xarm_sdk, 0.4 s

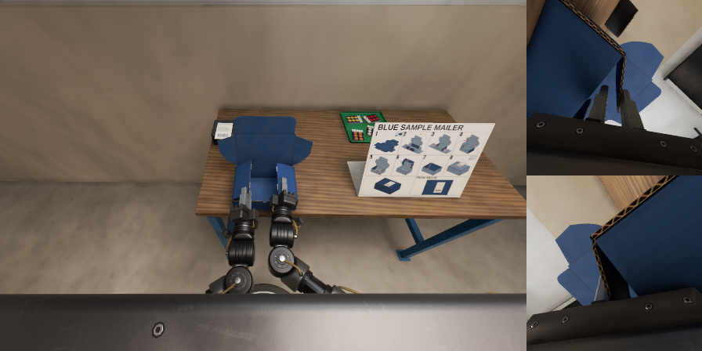R 534 -77 103, 100 -9 -3, 0 39 -92, 2. L 483 60 109, 100 -1 1, 0 44 90, 20. Base. Head 0 54. Camera 124 -2 712, 59 0 -81, 0 -100 0
right.set_servo_cartesian([534.2, -76.6, 103.1, -92.1, 22.9, -95.8])
right.set_gripper_position(17)
left.set_servo_cartesian([482.9, 59.6, 109.2, 89.6, 25.9, 89.2])
left.set_gripper_position(156)
base.move(0.0, 0.0, 0.0)
head.move(-0.1, 54.1)

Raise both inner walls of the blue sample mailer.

right.set_servo_cartesian([534.0, -75.9, 103.3, -91.8, 22.7, -95.9])
right.set_gripper_position(2)
left.set_servo_cartesian([422.7, 52.1, 120.4, 75.3, 37.6, 49.1])
left.set_gripper_position(202)
base.move(0.1, 0.0, 0.0)
head.move(-0.2, 54.1)
